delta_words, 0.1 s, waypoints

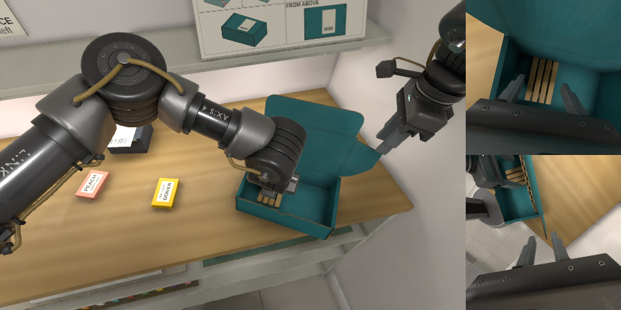R 306 382 332, -15 99 5, 35 1 94, 31. L 98 556 340, 16 90 41, 94 0 -35, 72. Base. Camera 1471, -1 79 62, 100 2 0

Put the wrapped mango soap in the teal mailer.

R left 1 up 1 near 1 tipaway 0 L left 11 up 41 near 6 tipaway 0 open 8 B500500500
